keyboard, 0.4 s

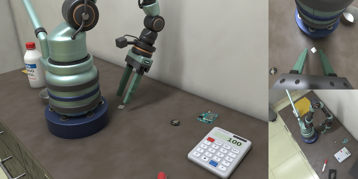R -39 358 638, -40 90 -20, -48 -2 88, 40. Camera 1262, -1 47 88, 100 2 0

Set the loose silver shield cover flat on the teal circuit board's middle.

> a6 f6 k1 q1 j1
